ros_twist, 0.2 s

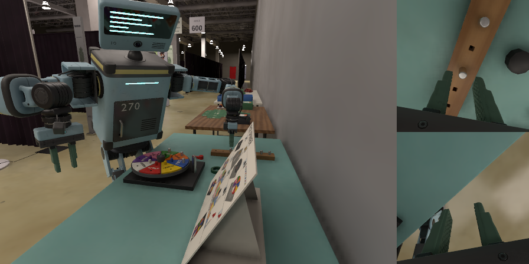R 419 -393 169, 0 0 -100, 13 -99 0, 32. L 404 363 70, 0 0 -100, 70 -71 0, 30. Base. Camera 1121 -467 433, -74 62 -27, 64 77 0

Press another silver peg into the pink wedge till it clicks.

right_twist: {linear: {x: 0.000, y: 0.000, z: 0.000}, angular: {x: 0.00, y: 0.00, z: 0.00}}
right_gripper: {position: 0.032}
left_twist: {linear: {x: 0.000, y: 0.000, z: 0.000}, angular: {x: 0.00, y: 0.00, z: 0.00}}
left_gripper: {position: 0.030}
cmd_vel: {linear: {x: 0.000, y: 0.000}, angular: {z: 0.00}}
